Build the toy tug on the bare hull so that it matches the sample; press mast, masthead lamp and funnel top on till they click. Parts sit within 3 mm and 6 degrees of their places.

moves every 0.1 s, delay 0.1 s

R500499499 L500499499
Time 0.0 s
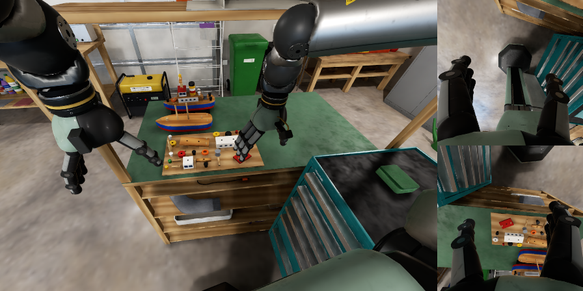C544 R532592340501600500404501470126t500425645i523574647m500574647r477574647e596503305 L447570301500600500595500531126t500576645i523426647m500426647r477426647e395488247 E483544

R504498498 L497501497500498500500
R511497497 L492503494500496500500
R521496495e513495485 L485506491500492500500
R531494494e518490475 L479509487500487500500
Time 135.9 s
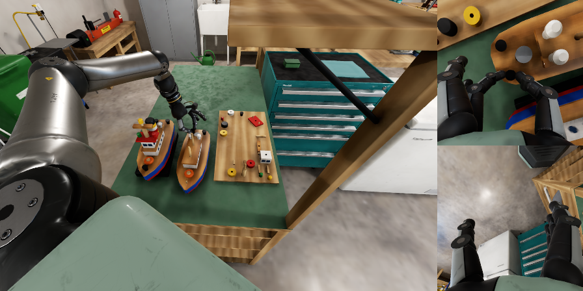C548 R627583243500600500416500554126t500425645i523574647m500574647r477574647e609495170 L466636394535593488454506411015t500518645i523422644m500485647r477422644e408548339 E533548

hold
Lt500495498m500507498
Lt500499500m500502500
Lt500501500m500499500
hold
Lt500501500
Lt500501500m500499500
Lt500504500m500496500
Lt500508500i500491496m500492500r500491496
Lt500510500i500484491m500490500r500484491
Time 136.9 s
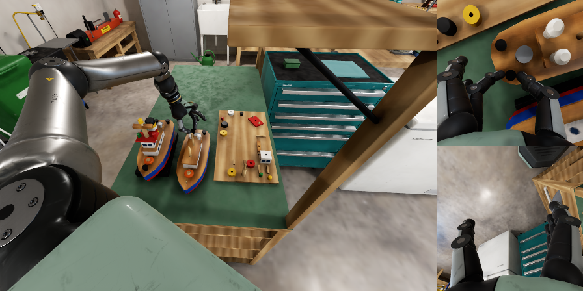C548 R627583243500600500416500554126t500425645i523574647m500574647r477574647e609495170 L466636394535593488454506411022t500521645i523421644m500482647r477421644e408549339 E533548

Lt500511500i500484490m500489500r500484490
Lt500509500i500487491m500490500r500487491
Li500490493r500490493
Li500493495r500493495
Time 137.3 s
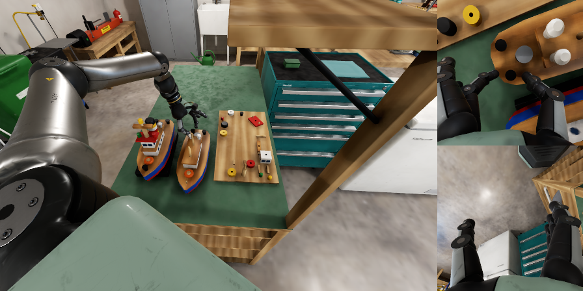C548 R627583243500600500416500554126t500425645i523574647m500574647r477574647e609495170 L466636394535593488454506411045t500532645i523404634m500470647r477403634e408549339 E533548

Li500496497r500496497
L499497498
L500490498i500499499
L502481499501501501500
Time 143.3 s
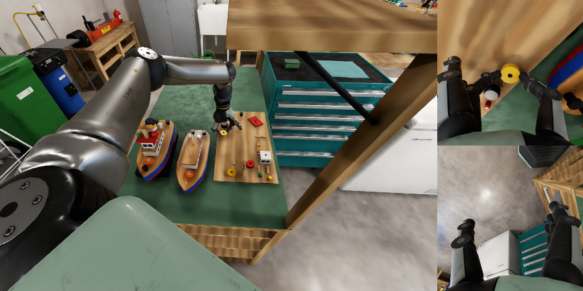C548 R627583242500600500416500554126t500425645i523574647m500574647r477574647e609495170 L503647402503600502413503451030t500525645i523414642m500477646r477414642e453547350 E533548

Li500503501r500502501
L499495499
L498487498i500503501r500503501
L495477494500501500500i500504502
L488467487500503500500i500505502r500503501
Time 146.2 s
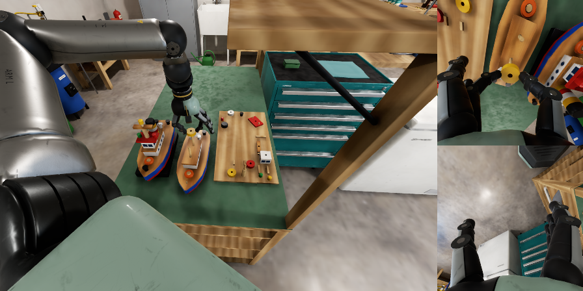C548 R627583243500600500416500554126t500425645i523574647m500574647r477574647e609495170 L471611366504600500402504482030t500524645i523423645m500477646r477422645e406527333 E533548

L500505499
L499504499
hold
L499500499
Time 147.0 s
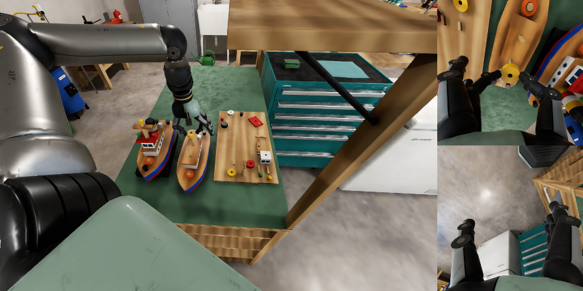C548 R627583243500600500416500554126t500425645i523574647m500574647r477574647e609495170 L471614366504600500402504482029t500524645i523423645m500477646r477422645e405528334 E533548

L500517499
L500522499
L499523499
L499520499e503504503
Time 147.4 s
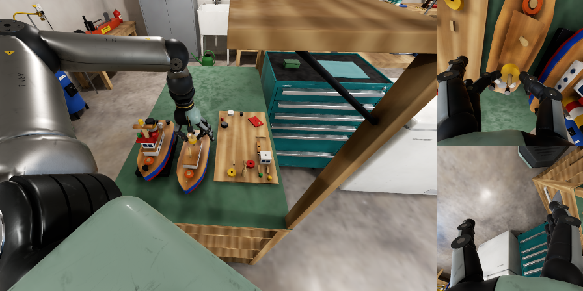C548 R627583243500600500416500554126t500425645i523574647m500574647r477574647e609495170 L471624366504600500402503482029t500524645i523423645m500477646r477422645e406532335 E533548

L500515499
L500509499
L499503499
hold
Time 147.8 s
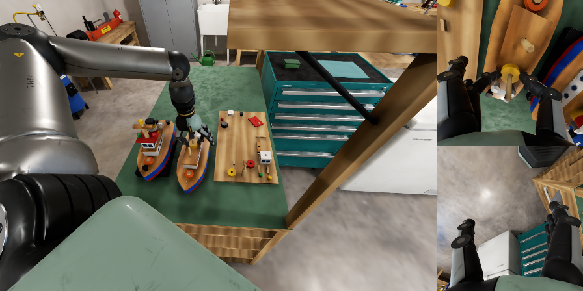C548 R627583243500600500416500554126t500425645i523574647m500574647r477574647e609495170 L471628366504600500402504482029t500524645i523423645m500477646r477422645e407533336 E533548

hold
Lt500492498m500513496r500501500
Lt500497499m500505499r500501500
Lt500501500m500499500r500499500
Lr500499500
Lt500501500
Lt500501500m500499500
Lt500503500m500498500
Lt500508500i500492496m500493500r500492496
Li500486492r500486492
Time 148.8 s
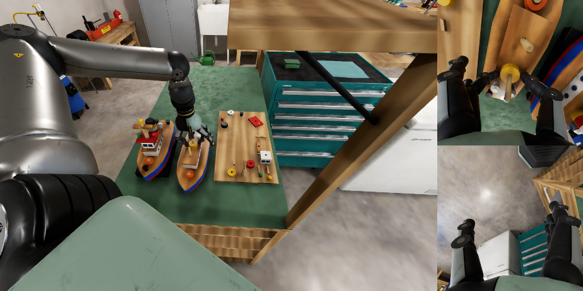C548 R627583243500600500416500554126t500425645i523574647m500574647r477574647e609495170 L471628366504600500402504482038t500528645i523421644m500473647r477420644e407533336 E533548

Li500486492r500483489
Li500487492r500485489
Lt500501500i500490494r500489492
L500498499i500492494r500493494
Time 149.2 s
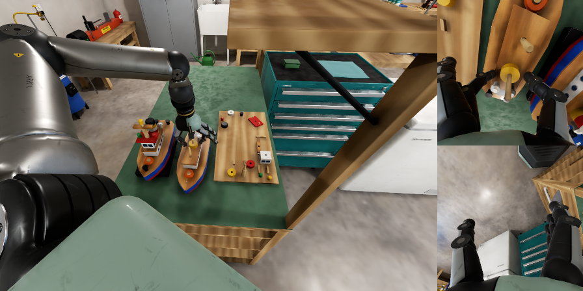C548 R627583243500600500416500554126t500425645i523574647m500574647r477574647e609495170 L471628366504600500402504482048t500534645i523406636m500468647r477403634e407533336 E533548

L500490499i500494495
L500481499500501500500
L501472501500504500500
L502468502500508500500
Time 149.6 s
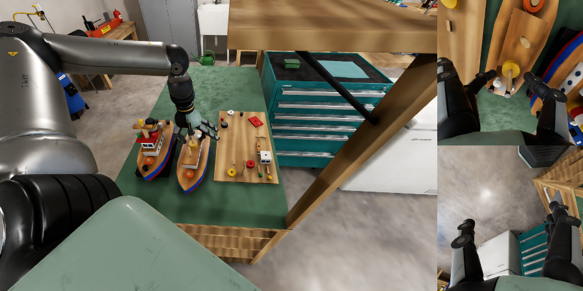C548 R627583243500600500416500554126t500425645i523574647m500574647r477574647e609495170 L472621367504600500401504485048t500534645i523402633m500468647r477398629e406531335 E533548

L505475505500513500500
L507487506499516500500e514487504
L507493507499517500500i500496496
L507495507499518500500
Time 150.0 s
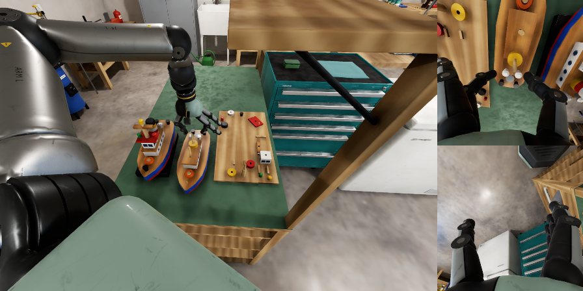C548 R627583243500600500416500554126t500425645i523574647m500574647r477574647e609495171 L474614369504600498400504507048t500534645i523401633m500468647r477398629e410526335 E533548

L507497506499518500500
L507497506499518501500
L506497506499518501500
L507498505499518500500i500496496
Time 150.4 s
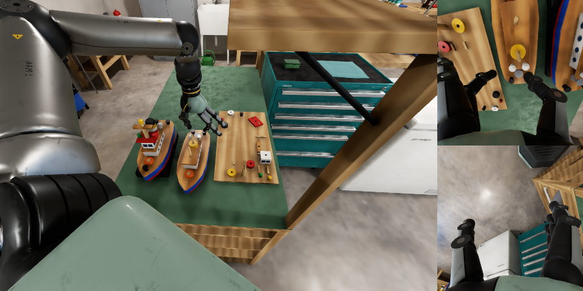C548 R627583243500600500416500554126t500425645i523574647m500574647r477574647e609495170 L477613373502600495406504534048t500534645i523402633m500468647r477398629e416524338 E533548

L507499505500517500500
L506499505500518500500e517492504
L506499505499518501500
L507499505499518501500i500496496
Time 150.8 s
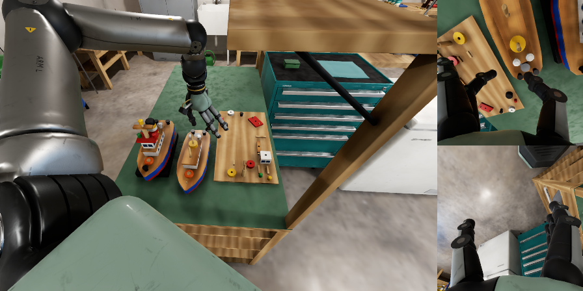C548 R627583243500600500416500554126t500425645i523574647m500574647r477574647e609495170 L480613375500600494419504558048t500534645i523402633m500468647r477398629e422521339 E533548

L507499505499518500500
L506499505500517500500i500494494
L506500504500517501500
L506501503500518501500
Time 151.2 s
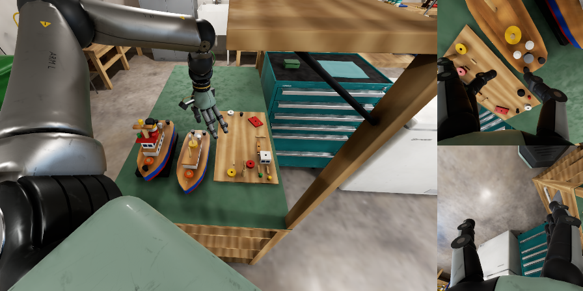C548 R627583243500600500416500554126t500425645i523574647m500574647r477574647e609495170 L483612377498600493435504576048t500534645i523402633m500468647r477398629e427519340 E533548

L506500504500518501500i500496496
L506500504500518501500
L507500503500518501500
L507501503500518501500e518494501
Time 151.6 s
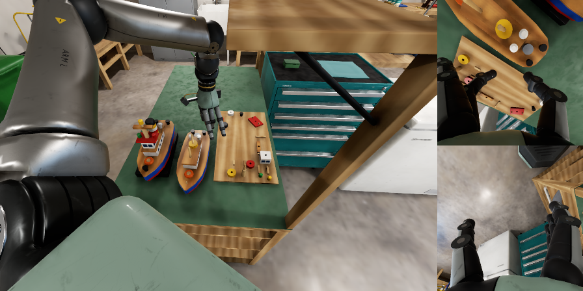C548 R627583242500600500416500554126t500425645i523574647m500574647r477574647e609495170 L486613380494600493458504591048t500534645i523401633m500468647r477398629e433518341 E533548

L506501503500518501500
L506500503500518501500i500496496
L506501502500517501500
L505501502500517501500
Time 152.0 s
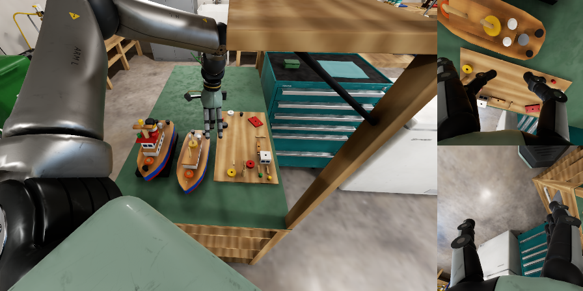C548 R627584242500600500416500554126t500425645i523574647m500574647r477574647e609495170 L489614381491599495485504599048t500534645i523402633m500468647r477398629e440516342 E533548

L505501502500518501500
L506501502500518501500i500496496e510505503
L506501502500518501500
L505501502500517500500
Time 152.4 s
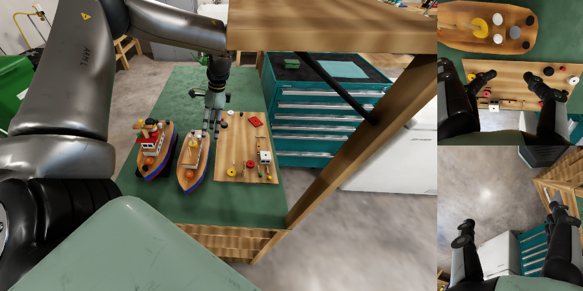C548 R627583242500600500416500554126t500425645i523574647m500574647r477574647e609495170 L492614383489599497512504599048t500534645i523402633m500468647r477398629e445516342 E533548

L506501502501518501500
L506501501501518501500i500496496
L506502501501518501500
L505502501501517501500e504506503
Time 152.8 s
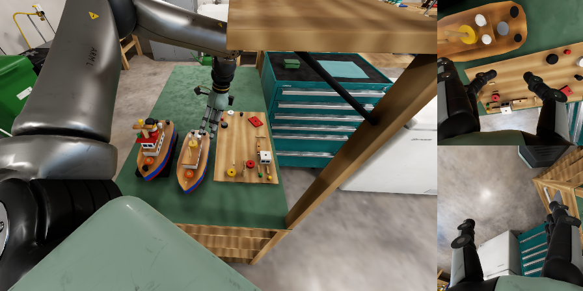C548 R627583242500600500416500554126t500425645i523574647m500574647r477574647e609495170 L494615384487599501539504592048t500534645i523402633m500468647r477398629e448515342 E533548

L505501500500518501500
L504501501500518500500i500496496
L505501501501518500500
L505502500501517501500e504503501
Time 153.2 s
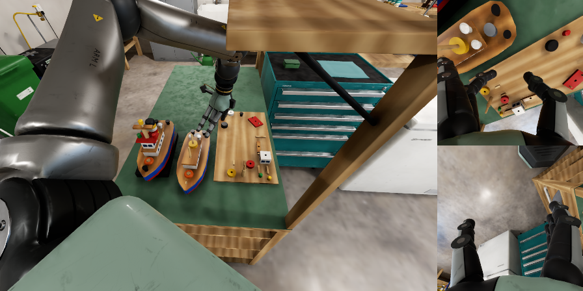C548 R627584242500600500416500554126t500425645i523574647m500574647r477574647e609495170 L497616385487599505562504578048t500534645i523402634m500468647r477398629e450516343 E533548

L506502500501518501500e502506502
L505502500501518500500i500496496e501504502
L504501500501517500500e501500500
L505501499501518500500e500503501
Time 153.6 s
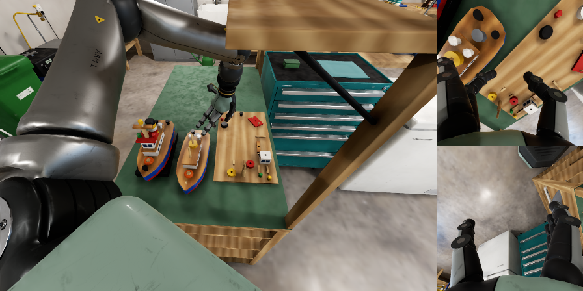C548 R627583242500600500416500554126t500425645i523574647m500574647r477574647e609495170 L500617385488599510581504558048t500534645i523403634m500468647r477398629e450517343 E533548

L505502499501518500500e498507503
L504502499501517500500i500496497e499504502
L504502499501518500500e500502501
L504502498501518500500e498505502
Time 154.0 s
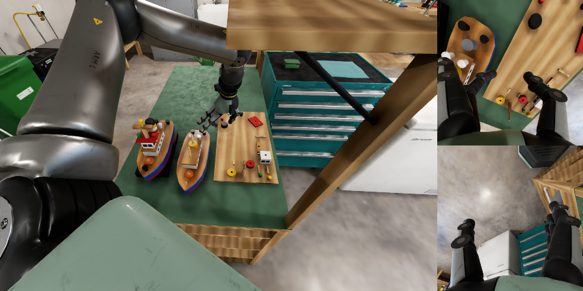C548 R627583242500600500416500554126t500425645i523574647m500574647r477574647e609495170 L502618385491599514594504534048t500534645i523402633m500468647r477398629e449518344 E533548

L505502498502518500500i500496496e496508503
L504502499502517500500e497506502
L504502498501517500500i500496497e497503501
L504502498501518500500i500498498e496505502
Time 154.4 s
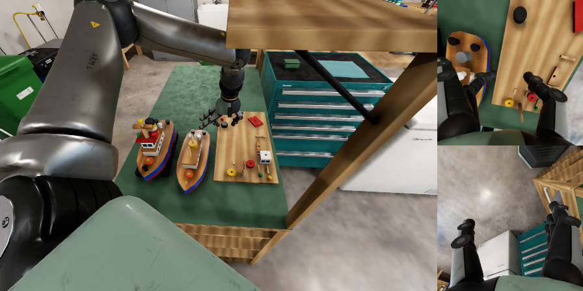C548 R627583242500600500416500554126t500425645i523574647m500574647r477574647e609495170 L505619385495598519600504504048t500534645i523401632m500468647r477398629e446520344 E533548

L504502498501518500500i500496497e494509503
L504502498501518500500e494507502
L504502498501518499500i500499499e495504501
L504502498501518499500e494506502
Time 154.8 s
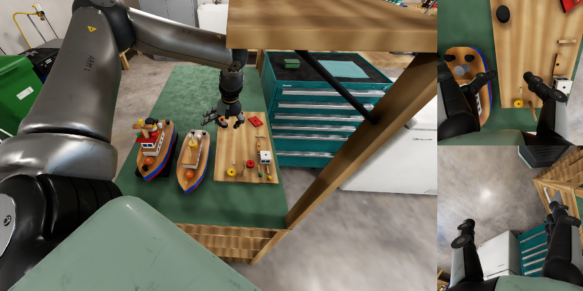C548 R627583242500600500416500554126t500425645i523574647m500574647r477574647e609495170 L507621384501598521597504476048t500534645i523398630m500468647r477398629e443523345 E533548

L504502497501517499500i500499499e493510503
L504502497501517499500e494508502
L504503497501518499500
L504502497501518500500
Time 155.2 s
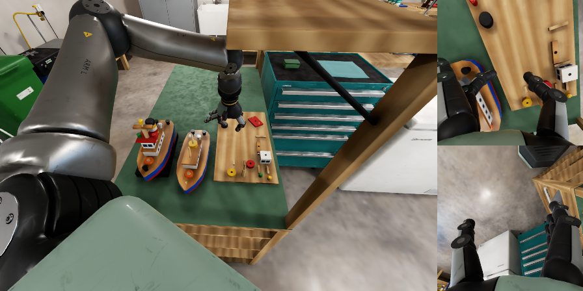C548 R627583242500600500416500554126t500425645i523574647m500574647r477574647e609495170 L510622384507598521589504454048t500534645i523399631m500468647r477398629e441525346 E533548

L504502497501518500500
L503502497501518499500
L503502496501517499500
L504502496501517499500
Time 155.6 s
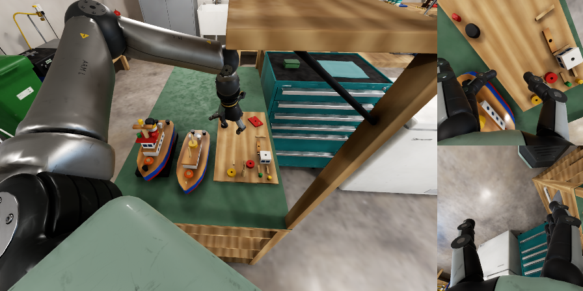C548 R627583242500600500416500554126t500425645i523574647m500574647r477574647e609495170 L511623383513597519573504432048t500534645i523399631m500468647r477398629e438526346 E533548

L504502496500518499500
L504503496500518499500
L505504495501518498500
L508506491501517498500
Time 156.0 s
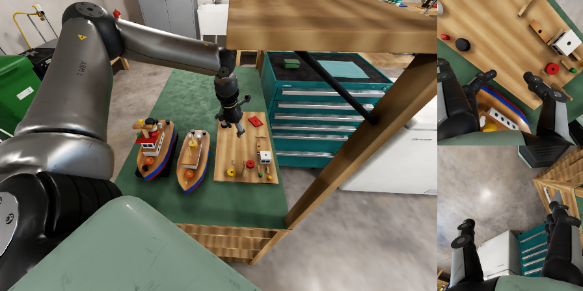C548 R627583242500600500416500554126t500425645i523574647m500574647r477574647e609495170 L514625381519597516552504415048t500534645i523399631m500468647r477398629e436527345 E533548

L516512480502511496500
L523517471502504495500
L515511479501501497500
L505503492
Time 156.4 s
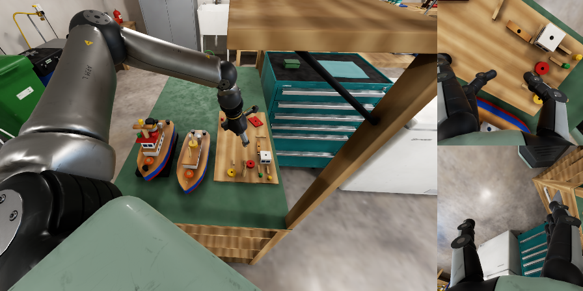C548 R627583242500600500416500554126t500425645i523574647m500574647r477574647e609495170 L522631372526595515540504408048t500534645i523399631m500468647r477398629e438530347 E533548

L500499498500500499500
hold
L500501497
L509509482501500498500e507502502
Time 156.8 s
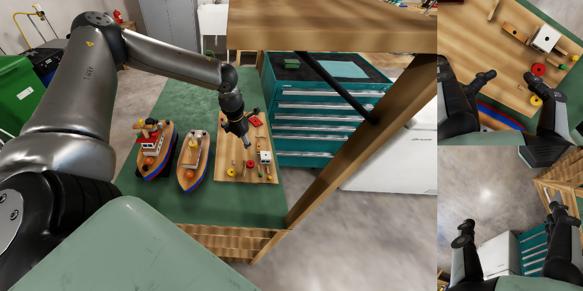C548 R627583242500600500416500554126t500425645i523574647m500574647r477574647e609495170 L522631372527595515540504408048t500534645i523399631m500468647r477398629e438530347 E533548

L517516466502500496500e512505503
L517517463502500496500
L512514469501500496500
L507509480
